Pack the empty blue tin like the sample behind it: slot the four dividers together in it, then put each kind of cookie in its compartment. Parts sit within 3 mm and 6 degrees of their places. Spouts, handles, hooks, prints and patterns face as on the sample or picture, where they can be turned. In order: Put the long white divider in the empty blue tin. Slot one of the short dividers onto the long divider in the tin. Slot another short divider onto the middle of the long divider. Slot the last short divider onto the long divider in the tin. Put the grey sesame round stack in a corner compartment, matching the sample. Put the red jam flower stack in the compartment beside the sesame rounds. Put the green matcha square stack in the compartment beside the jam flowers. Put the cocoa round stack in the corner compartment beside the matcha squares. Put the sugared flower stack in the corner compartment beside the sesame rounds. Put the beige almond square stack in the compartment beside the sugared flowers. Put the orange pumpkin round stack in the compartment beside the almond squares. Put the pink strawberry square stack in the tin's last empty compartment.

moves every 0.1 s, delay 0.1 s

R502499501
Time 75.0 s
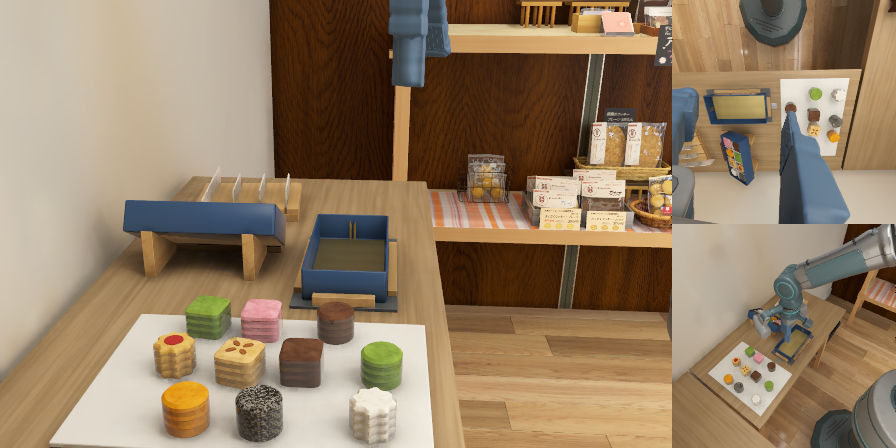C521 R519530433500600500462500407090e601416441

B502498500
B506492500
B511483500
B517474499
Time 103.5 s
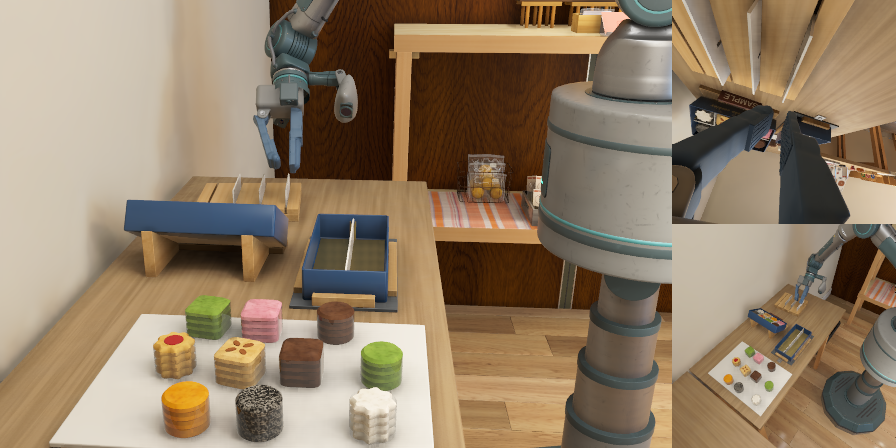C521 R480582538502572430600500502015e539464565

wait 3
R500505500
R499511500
R499517500
R499518500
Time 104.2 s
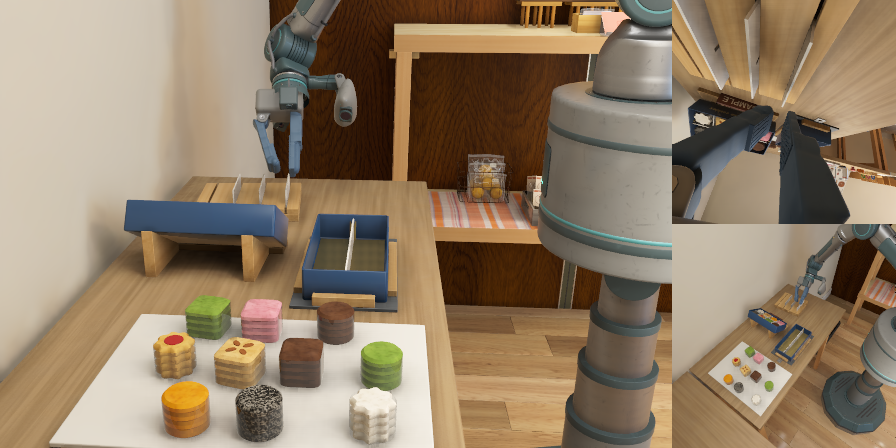C521 R480585538502572431600500502015e538466566

R500517500
R500513500
R500506500
hold
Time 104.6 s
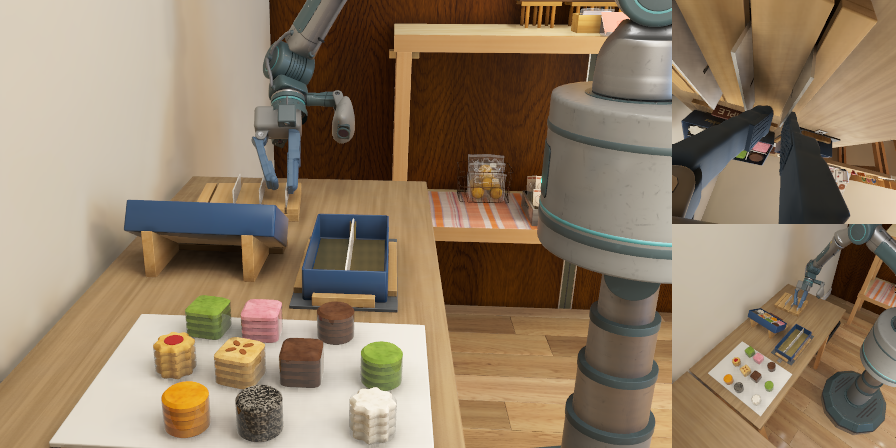C521 R479593538502572430600500502015e536472566

hold
R502499500500500500485
hold
hold
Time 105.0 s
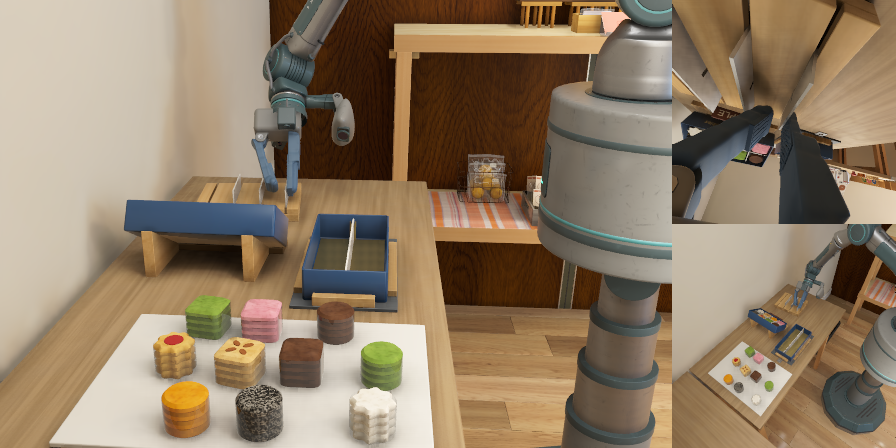C521 R479593538501572431600500502015e535472566

hold
hold
hold
R501495500
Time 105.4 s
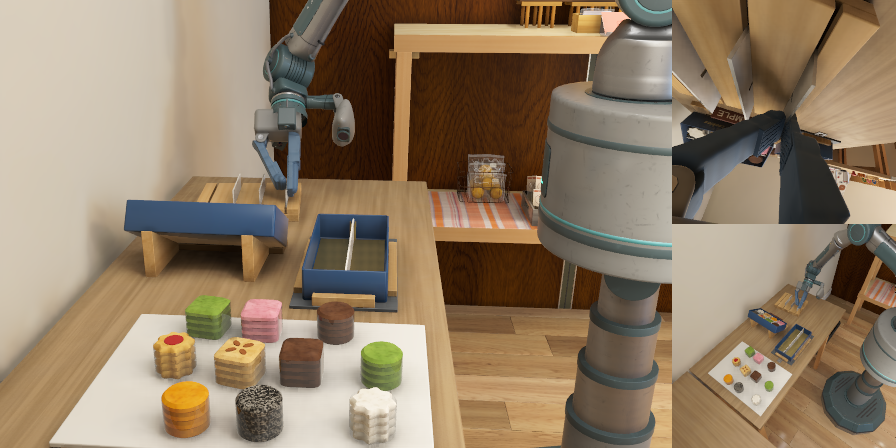C521 R479593538502572431600500502001e535472566

R501489500
R502480497500501501500
R503471493500504500500
R504469486500509500500
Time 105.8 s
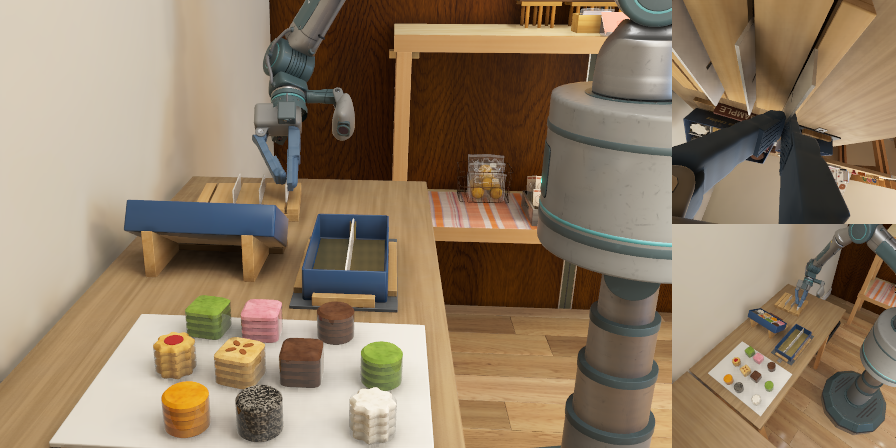C521 R479589537501572430600500501001e537469566

R505475479500513500500
R506483474500515500500
R505488473499516500500
R506491472499517500500
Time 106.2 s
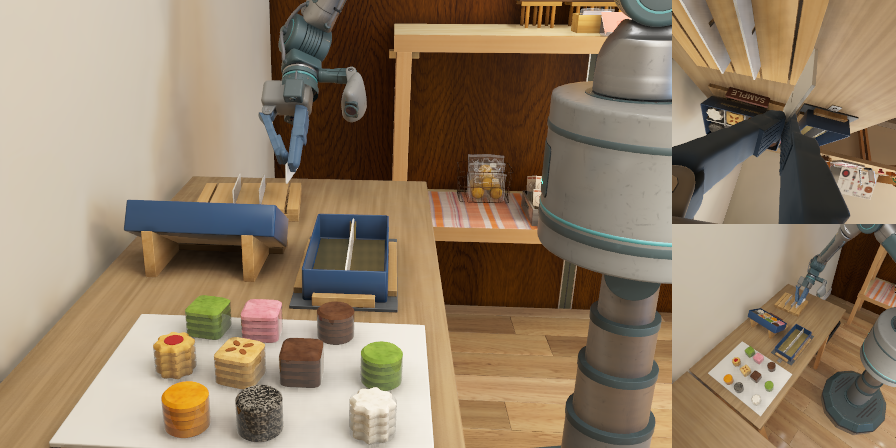C521 R480579529489572432599500484001e542455560

R507493472500518500500
R508494470500519500500
R508495469500520500500
R507496470500520500500
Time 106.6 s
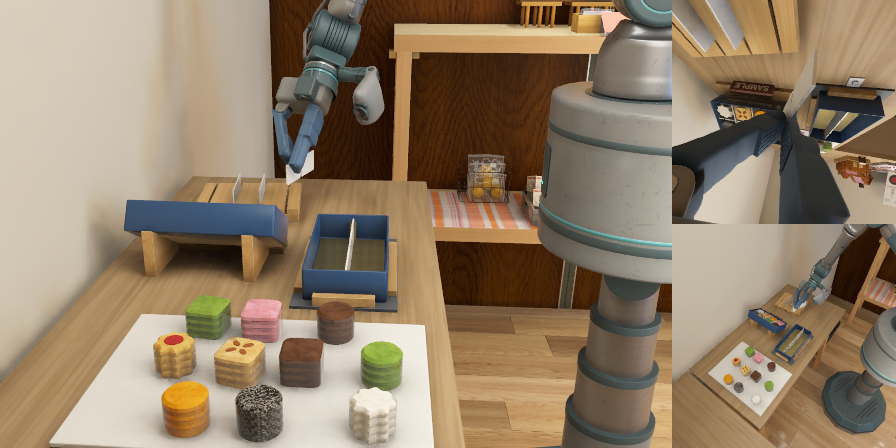C521 R482577517471572437591500458001e546447551

R507496470499520500500
R507496471499520500500
R507495471500520500500
R508495471500519500500
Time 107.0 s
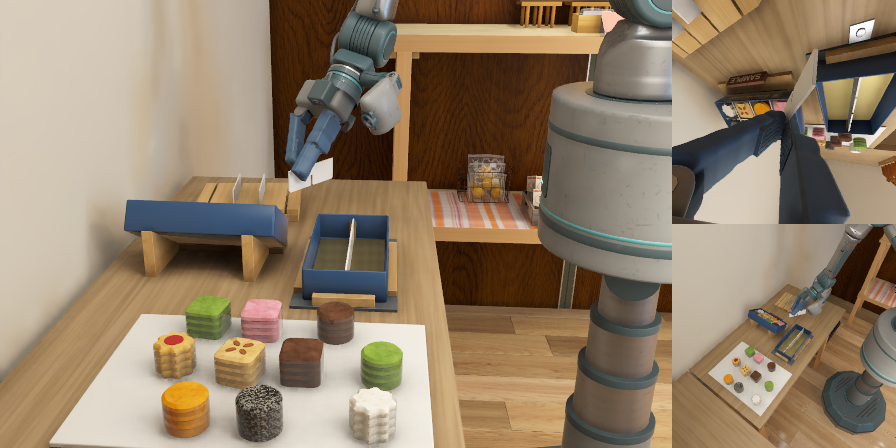C521 R485576505456572446577499436001e550441538

R508495471500520500500
R508495472500520501500
R508495472500520501500
R508495472499520500500
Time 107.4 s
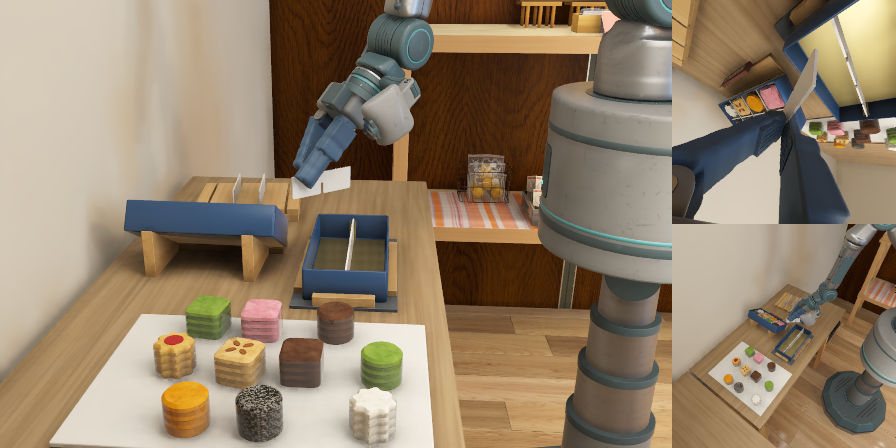C521 R488574491441572463553499415001e555437522

R508496472499520500500
R508497473500520500500
R508498475500519500500
R508500477500517501500
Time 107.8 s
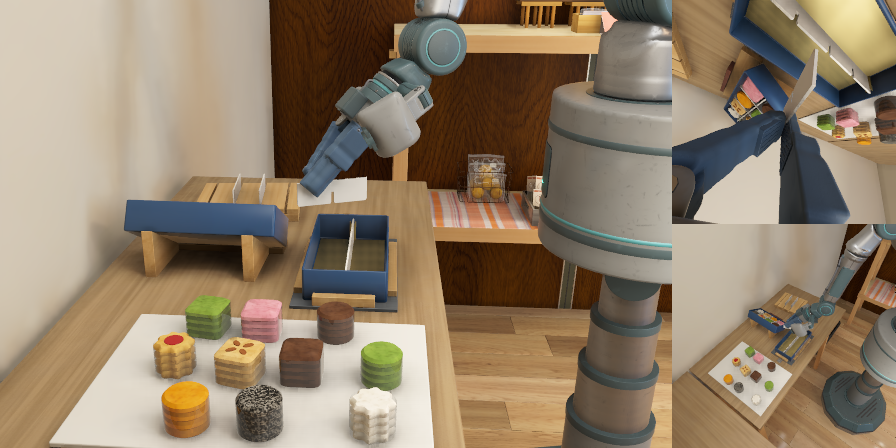C521 R491573479433572481526499404001e561437505

R507503479500515501500
R507507480500515500500
R507513481500514500500
R506517486500511500500
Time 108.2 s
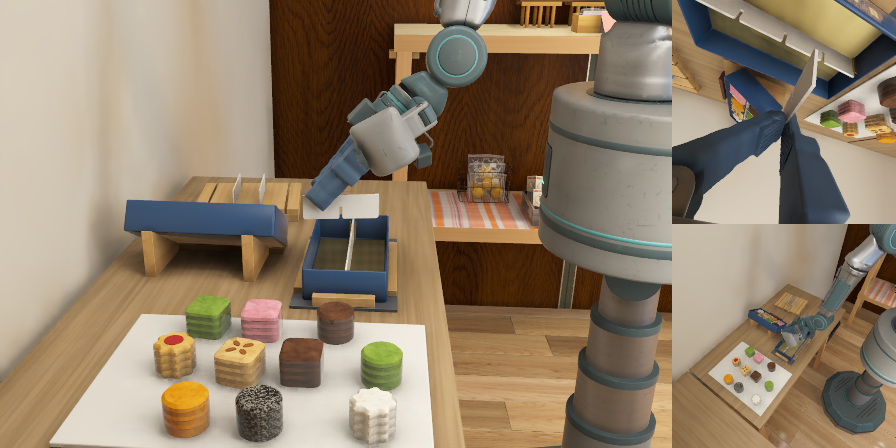C521 R493575469431572497503499400001e566440492

R504515493
R502510499499502500500
R501504501
hold
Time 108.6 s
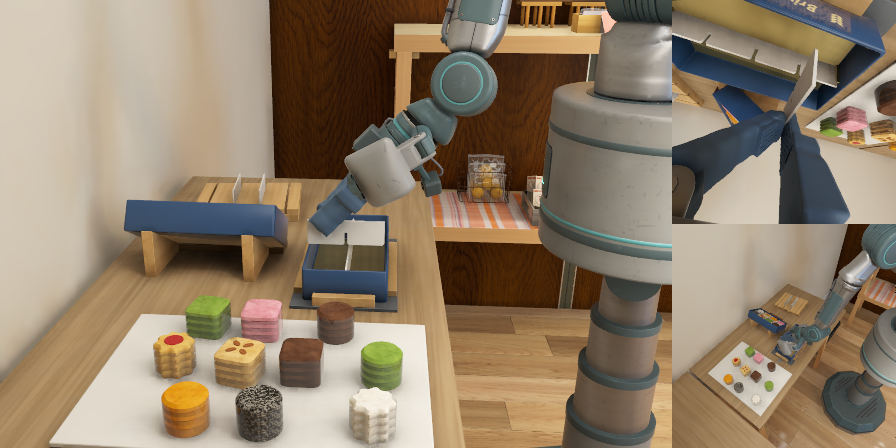C521 R494582465431572504493499400001e565446485

hold
R502499500
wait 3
R502502501
R503506501
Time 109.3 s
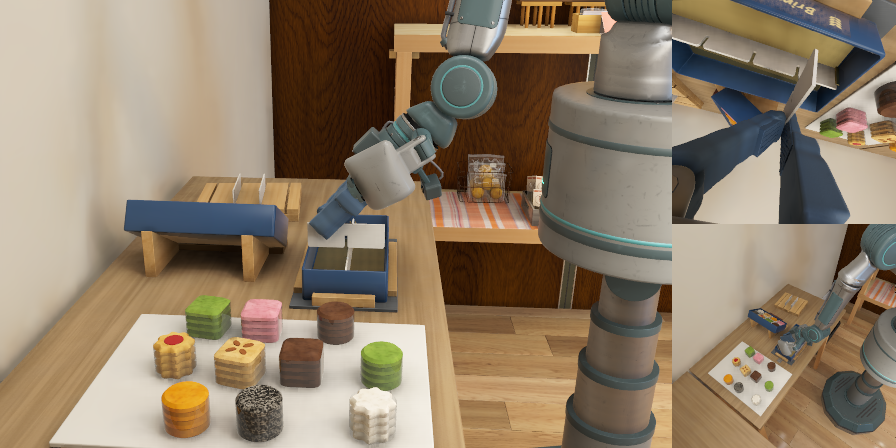C521 R495582464431572504493499400001e565447485

R503509501499500501500
R503510501
R502512501
R501512500
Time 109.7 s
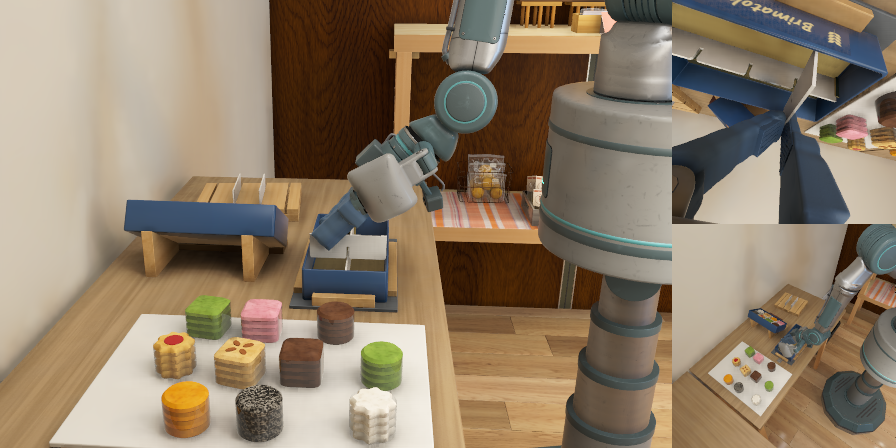C521 R495587465430572503493498400001e563450483

R501511500
R502510501
R502506501500500500500
hold
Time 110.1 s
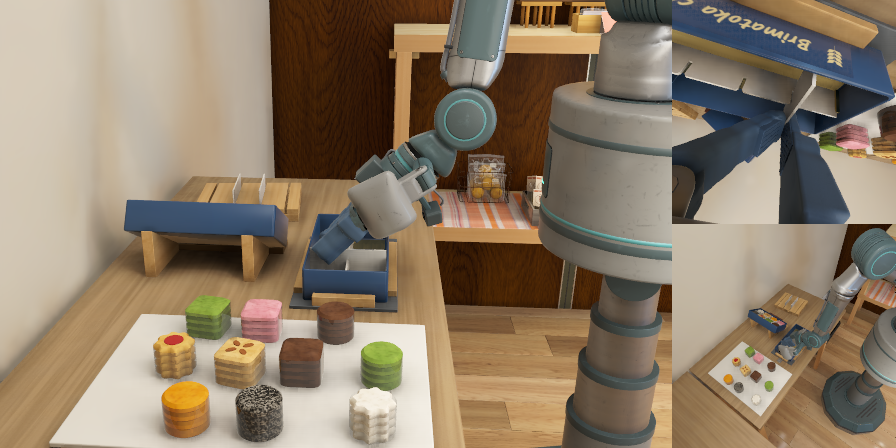C521 R495592465430572503493498400001e561454481

hold
hold
R501502500
R501506500
R501508500
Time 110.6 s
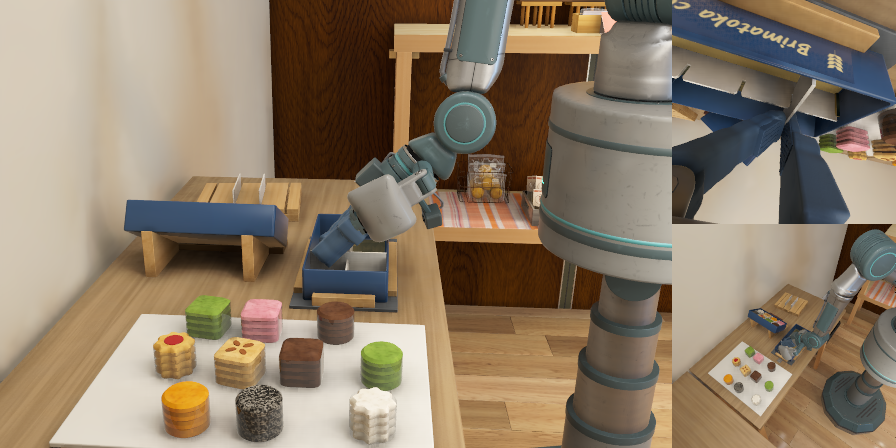C521 R495593465430572503493498400001e561455481

R502507501500500500510
R502504501
R502501501
R500494499
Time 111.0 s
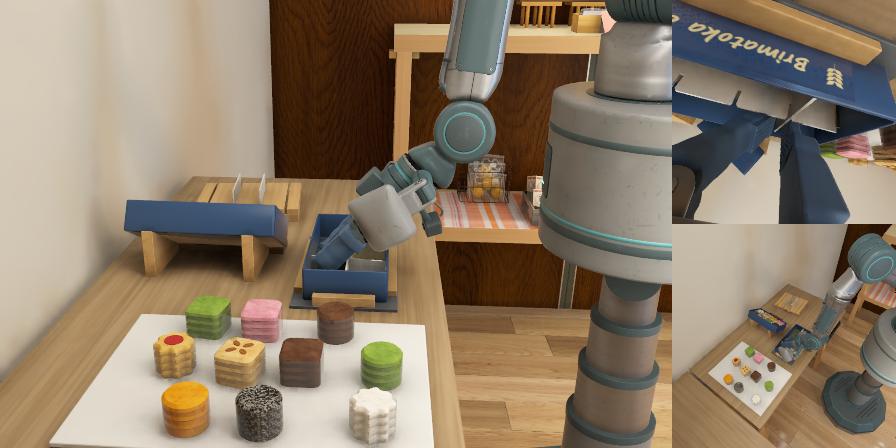C521 R495596465431572503493498400016e560457480

R501486499
R501475500500500500493
R501467501
R499468505500497500500
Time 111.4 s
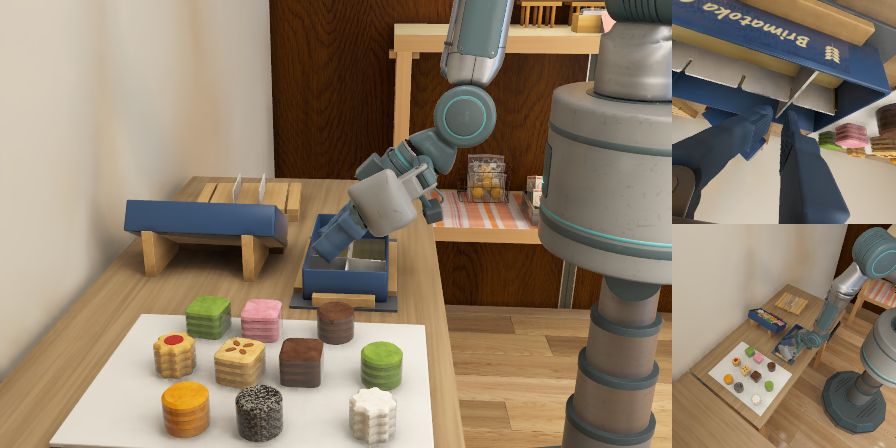C521 R495588464431572503493498400016e562453482

R496474511500493500500
R492481519500488500500
R490487524500484500500
R490492527500482500500
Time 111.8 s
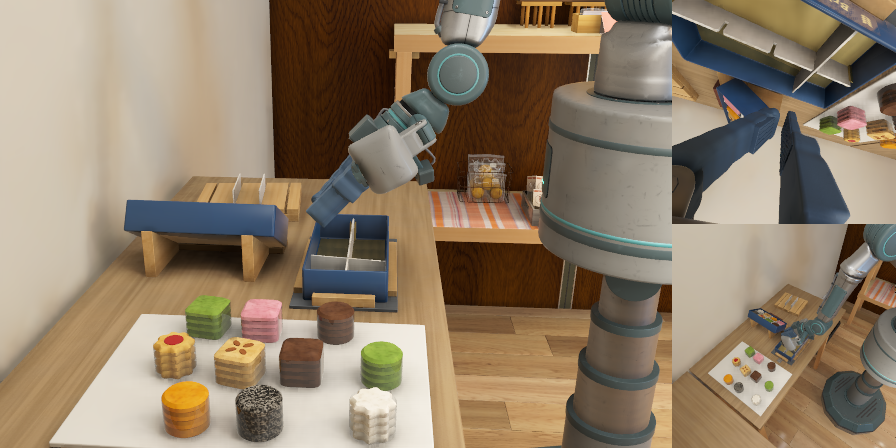C521 R493579470431572495506498400008e564444491

R490495528500482500500
R490497528500482500500
R490497527500481500507
R490498527500481501500
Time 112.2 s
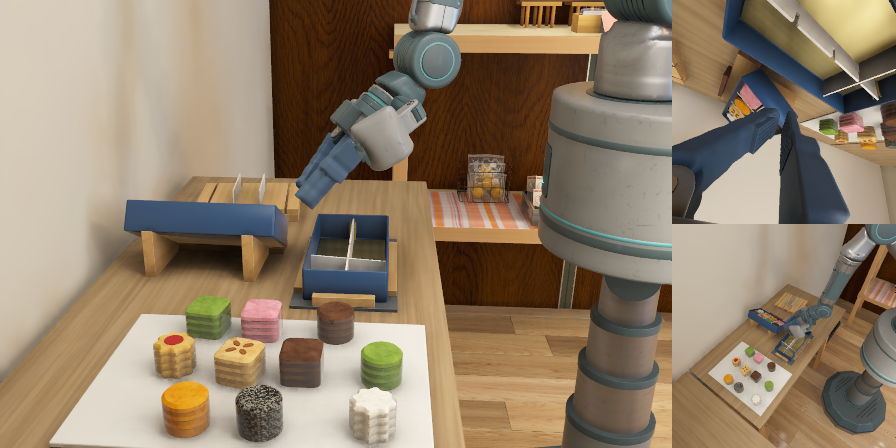C521 R488577482435572477532498405008e557440506

R490499528500481501500
R490499528500481500500
R490498528500481500500
R491499528500481500500
